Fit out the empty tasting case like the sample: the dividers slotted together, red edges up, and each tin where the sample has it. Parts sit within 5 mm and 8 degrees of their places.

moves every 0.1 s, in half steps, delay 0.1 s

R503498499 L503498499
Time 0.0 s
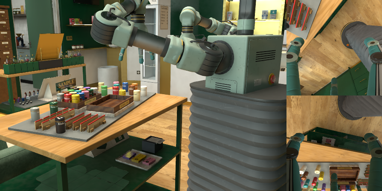C513 R561540629500600500423500436142t500418647i571541647m429541647e624502654 L497529552500600500577500564142t500582647i571459647m429459647e472496492

B501500502
B502498508
B505497517
B508495527
B511494535
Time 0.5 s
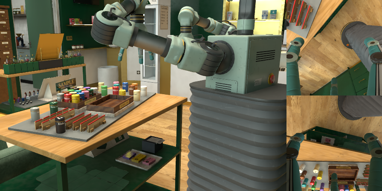C513 R558540629500600500425500434142t500418647i571541647m429541647e621502656 L496529550500600500575500566142t500582647i571459647m429459647e472496490

B514492543
B516491551
B519490559
B521489565
B523488571
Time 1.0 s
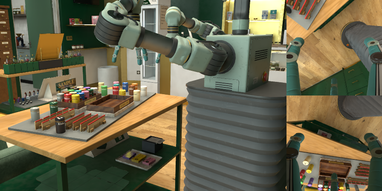C513 R540540628500600500437500422142t500418647i571541647m429541647e598502664 L491529540500600500563500578142t500582647i571459647m429459647e477496478

B524487576
B526486581
B527486585
B528486588
B528486590
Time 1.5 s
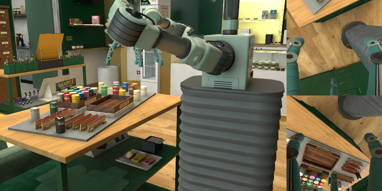C513 R514540621500600500458500409142t500418647i571541647m429541647e558502670 L488529524500600500542500591142t500582647i571459647m429459647e491496458

B529485590
B529485590
B529485589
B528486588
B527486585
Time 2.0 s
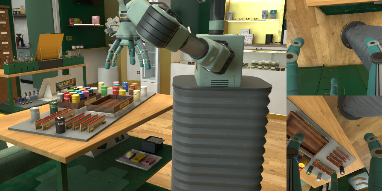C513 R481540601500600500490500400142t500418647i571541647m429541647e512502664 L490529501500600500509500600142t500582647i571459647m429459647e512496441

B526487581
B524487577
B523488572
B521489566
B519490558
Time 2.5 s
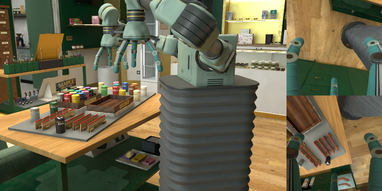C513 R462540578500600500517500402142t500418647i571541647m429541647e473502646 L497529483500600500482500598142t500582647i571459647m429459647e535496432

B516491551
B513492543
B511494536
B508495527
B505497518
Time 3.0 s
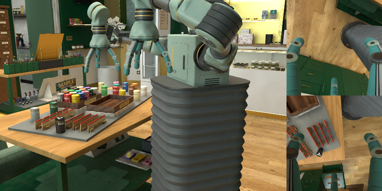C513 R454540563500600500532500405142t500418647i571541647m429541647e453502630 L503529475500600500468500595142t500582647i571459647m429459647e550496430

hold
hold
hold
R501512503t500507500i494497500m506497500 B500500500
R499530502t500512500i490494500m510494500
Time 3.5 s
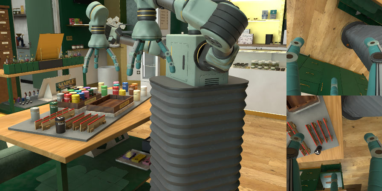C513 R453540560500600500535500406142t500418647i571541647m429541647e449502627 L505529474500600500465500594142t500582647i571459647m429459647e553496430

R499562502t500511500i490494500m510494500
R499588504t500509499i491495499m509495499
R491608510500494500500t500506500i491495500m509495500
R476616516500488500500t500505500i490494500m510495500
R447612527500476500500t500505500i490494500m510494500
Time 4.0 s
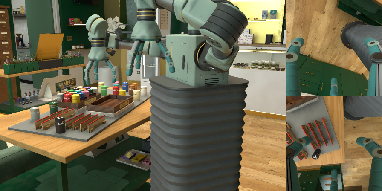C513 R452556560500600500536500407111t500435647i554531647m446532647e448511628 L504529473500600500465500594142t500582647i571459647m429459647e553496430

R420606540499464502500t500507500i490494500m510494500
R395582553499454502500t500508500i490494500m510494500
R378560562499446502500t500508500i490494500m510494500
R370542566500442500500t500508500i490494500m510494500
R368540565499440502500t500509500i490494500m510494500
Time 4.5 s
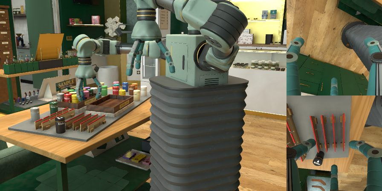C513 R433575569500600500561500421080t500446647i539522647m461523647e448522636 L504529474500600500465500594142t500582647i571459647m429459647e553496430

R371554562499442502500t500509500i489494500m511494500
R378568560499446502500t500511500i489494500m511494500
R386580556499450502500t500512500i489494500m511494500
R398580550499454502500t500512500i489494500m511493500
R423566539499464502500t500513500i495497500m505497500
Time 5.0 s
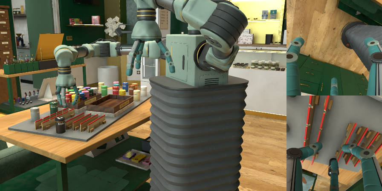C513 R406588581501600500587499451045t500462647i523514647m477514647e449524638 L504529474500600500465500594142t500582647i571459647m429459647e553496430

R448546526499474502500t500513500i495497500m505497500
R475524513t500513500i496498500m504498500
Rt500503499i493496498m507496498
Rt500510495i484491492m516491492
Rt500504499i496498498m504498498
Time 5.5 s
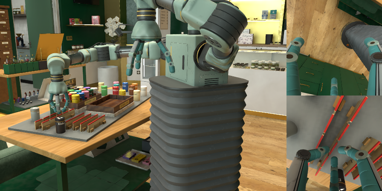C513 R397597586500600500593500464020t500478646i514508646m486508646e448529634 L504529474500600500465500594142t500582647i571459647m429459647e553496430

Rt500510497i492495496m508496496
R502498501t500512495i489494493m511494493
Rt500497503i508504504m492504504
R502502501t500492504m490506505
R502510501500498500500
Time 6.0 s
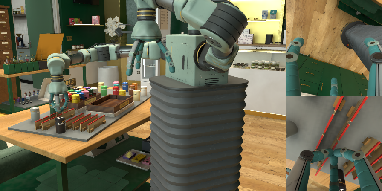C513 R397597586500600500593500464007t500486645i509505644m491505644e448529634 L504529474500600500465500594142t500582647i571459647m429459647e553496430

R501518503
R501526503
R501528503
R502526501
R504520501
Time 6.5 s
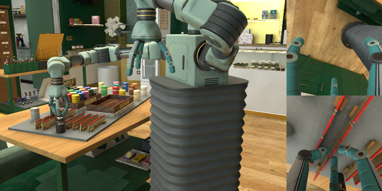C513 R397602586500600500594500465020t500481646i516509647m484509647e448532634 L504529474500600500465500594142t500582647i571459647m429459647e553496430

hold
hold
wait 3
R504496501
R504494501
hold
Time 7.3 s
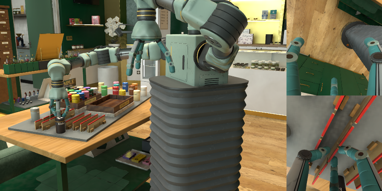C513 R397604586500600500594500465020t500481646i516509647m484509647e448533634 L504529474500600500465500594142t500582647i571459647m429459647e553496430

hold
hold
Rt500504500i496498500m504498500
Ri495498500
Rt500504500i495497500m505498500
Rt500504501i495497500m505497500
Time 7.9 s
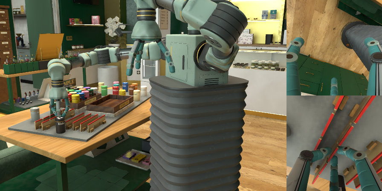C513 R397603586500600500594500465014t500485646i512507647m487507647e448533634 L504529474500600500465500594142t500582647i571459647m429459647e553496430

Rt500504501i495497500m505497500
Rt500505500i494497500m505497500
Rt500501499i494497499m505497499
Rt500511494i488493492m511493492
Rt500520488i479486482m521487483
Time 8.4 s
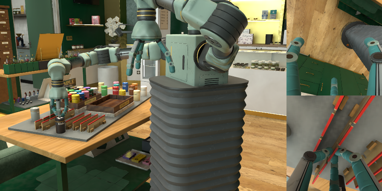C513 R397603586500600500594500465003t500487647i506505648m493505647e448533634 L504529474500600500465500594142t500582647i571459647m429459647e553496430

Rt500526483i471483473m528483474
R502494501
R504482501i473483475m527484476
R506462502
R512430508
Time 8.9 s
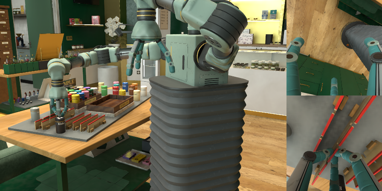C513 R397602586500600500594500465000t500490646i505504646m495504645e448533634 L504529474500600500465500594142t500582647i571459647m429459647e553496430

R522406517497500501500
R543402537t500524485
R568418557
R595450578
R612474592498500499500
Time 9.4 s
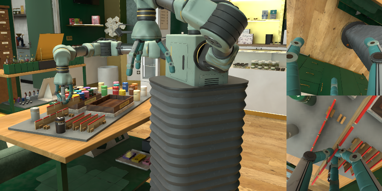C513 R404586592499600499594501465000t500490646i505504646m495504645e450524644 L504529473500600500465500594142t500582647i571459647m429459647e553496430

R620492599
R623496602
R623498602
R624498600498502499500
R624498600
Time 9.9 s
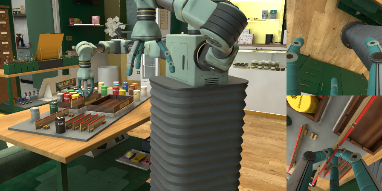C513 R428584613499600498594501465000t500490646i505504646m495504645e465523671 L504529474500600500465500594142t500582647i571459647m429459647e553496430

R624498600
R622498599
R619498596498500499500
R604498583
R584498566
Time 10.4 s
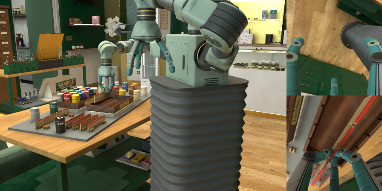C513 R453584634498600496593501464000t500490646i505504646m495504645e489524694 L504529474500600500465500594142t500582647i571459647m429459647e553496430

R556500543
R530504524
R513504511
hold
hold
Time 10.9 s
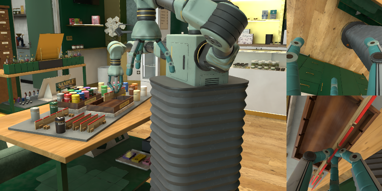C513 R462585642498600496593500464000t500490646i505504646m495504645e504524701 L504529474500600500465500594142t500582647i571459647m429459647e553496430

hold
R503508499500498500500
R501516498
R501522498
R500520500500498500500
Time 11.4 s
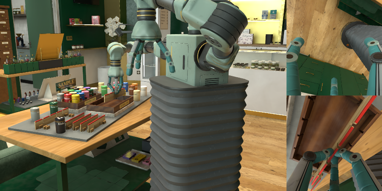C513 R462587642499600496594500465000t500490646i505504646m495504645e504524701 L504529474500600500465500594142t500582647i571459647m429459647e553496430

R502518501
R503514503
R504512501502500501500
R502512501504500499500
R501516496507500498500
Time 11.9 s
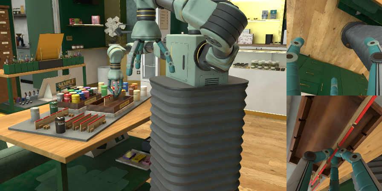C513 R462590642499600496594500465000t500490646i504504646m494504645e504525701 L504529474500600500465500594142t500582647i571459647m429459647e553496430

R501520496508500496500
R501522498
R503522499
R502518501
R503514499
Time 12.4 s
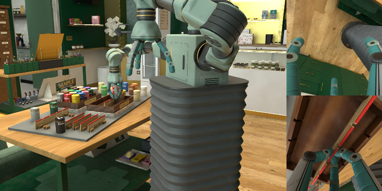C513 R462595642501600500594500465000t500490646i505504646m495504645e500525700 L504529474500600500465500594142t500582647i571459647m429459647e553496430

hold
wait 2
Rt500519489i479487482m521487483
R502496501t500507497i492495495m508495495
R502494501t500499500i501500500m499500500
R502490501t500498500i502501500m498501500
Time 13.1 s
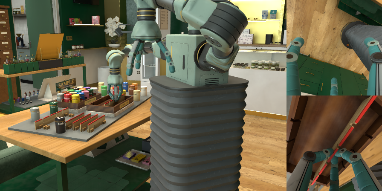C513 R462597641500600500594500465000t500489646i505504646m494504645e500526699 L504529474500600500465500594142t500582647i571459647m429459647e553496430

R502480501t500497499i502501499m498501499
R502466501t500497499i503501499m497501499
R499452497t500493500i509504500m492504500
R492446491t500496500i509504500m492504501
R472458476i506503501
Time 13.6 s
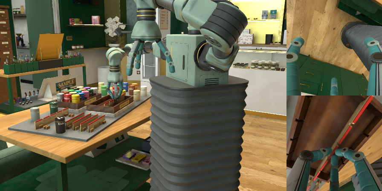C513 R462592642500600500594500465011t500484646i510507645m490507645e501525700 L504529474500600500465500594142t500582647i571459647m429459647e553496430

R446476460m498501501
R412490439t500500501i501500501
R390496423e381498427 Le497500501
R375496412e373494410
R371496409
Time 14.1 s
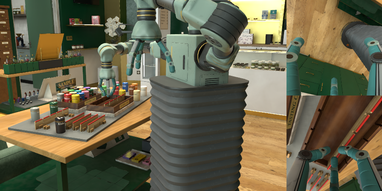C513 R449587633501600500594499465021t500482647i516510647m484510646e486525692 L504529474500600500465500594142t500582647i571459647m429459647e553496430

R369496409
R372498407
R370498407
R369498409
R369500409499502504500
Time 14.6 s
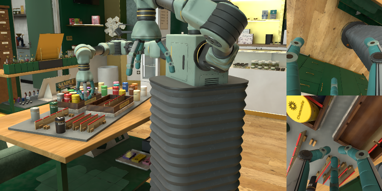C513 R422587613501600500594499465021t500482647i516509647m484510646e463524670 L504529474500600500465500594142t500582647i571459647m429459647e553496430

R371504411
R378522415
R390538423
R417546443
R443540461
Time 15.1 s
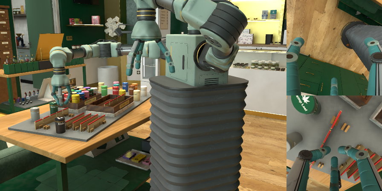C513 R397589596501600500594499465021t500482647i516509647m484510646e449526640 L504529474500600500465500594142t500582647i571459647m429459647e553496430

R472526483
hold
hold
hold
hold
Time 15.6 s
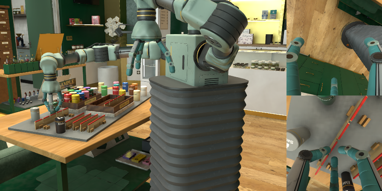C513 R388596589500600500594500465021t500482647i516509647m484510646e447529628 L505529474500600500465500594142t500582647i571459647m429459647e553496430

R502506501
R501516503
R503526503
R503530503
R504528501
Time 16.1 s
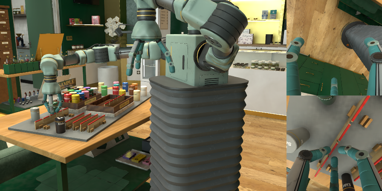C513 R387599589500600500594500465021t500482647i516509647m484510646e447531628 L504529473500600500465500594142t500582647i571459647m429459647e553496430

R504524501
R504514501
R504506501
hold
hold
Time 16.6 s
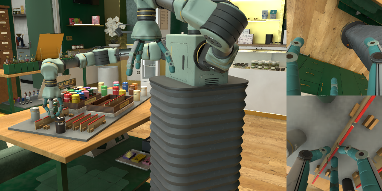C513 R387603589500600500594500465021t500482647i516509647m484510646e447534627 L504529474500600500465500594142t500582647i571459647m429459647e553496430

hold
Rt500505500i496498500m503498500
Rt500506500i495497500m504497500
Rt500506500
Rt500506500i495497500m504497500
Rt500506500i495497500m504498500
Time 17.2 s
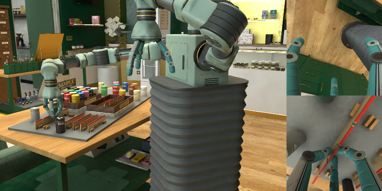C513 R388604589500600500594500465012t500487647i512507647m487507647e447534627 L504529474500600500465500594142t500582647i571459647m429459647e553496430

Rt500501499i495497499m504497500
Ri494496499m499500500
Rt500502498i496497499m501499499
Rt500514494i489493493m512493493
Rt500523487i480487483m523486483
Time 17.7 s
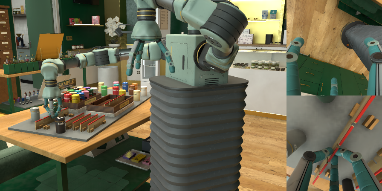C513 R388604589500600500594500465006t500488647i507505647m490506647e447534627 L504529474500600500465500594142t500582647i571459647m429459647e553496430

R502494501t500528482i474482475m528482476
R504480501
R504458499t500526483i475482477m526483477
R504424499
R506396500497500501500i476481477
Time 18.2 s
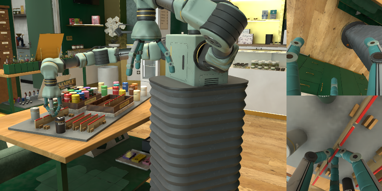C513 R387603589500600500594500465000t500491646i504505645m494505645e447533627 L504529474500600500465500594142t500582647i571459647m429459647e553496430

R513378511i474482475
R528376524
R552398548t500525484
R579428569498500499500
R601462591
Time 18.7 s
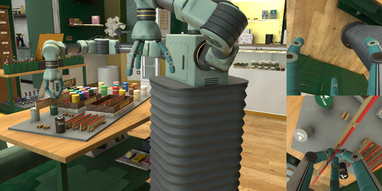C513 R391579592499600499594501465000t500492646i504505645m494505645e448519636 L504529473500600500465500594142t500582647i571459647m429459647e553496430

R617482602
R623494610498500499500
R626496611
R626498611498500499500
R625498609
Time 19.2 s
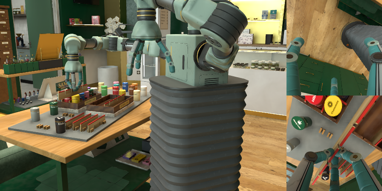C513 R411574610498600498594501465000t500492646i504505645m494505645e462518667 L504529474500600500465500594142t500582647i571459647m429459647e553496430

R625504609498500499500
R624512606
R619532602
R607550592498500499500
R583554570
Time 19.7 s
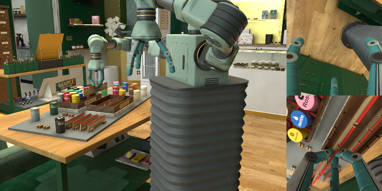C513 R439576635498600496594501465000t500492646i504505645m494505645e486522691 L504529474500600500465500594142t500582647i571459647m429459647e553496430

R556544547
R530524524
hold
hold
R503498499
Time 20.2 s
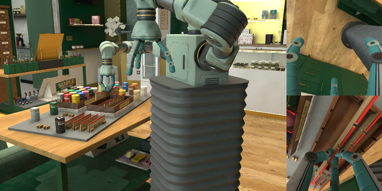C513 R450585646498600495594500465000t500492646i504505645m494505645e500524699 L504529474500600500465500594142t500582647i571459647m429459647e553496430

hold
R504500499
R502506501
R502516501500498500500
R500520500
